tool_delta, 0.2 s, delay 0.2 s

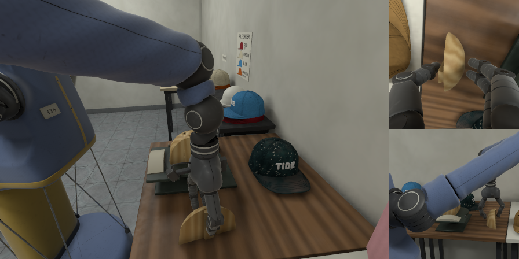R 14 407 376, 0 100 0, -27 0 96, 60, tips 0 -42 177, 15 41 178, -15 41 178. Base. Camera 469, -1 42 91, 100 3 0

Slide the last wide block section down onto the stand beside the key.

R500500512500500500487t500505500i500493500m500492500 B500500500
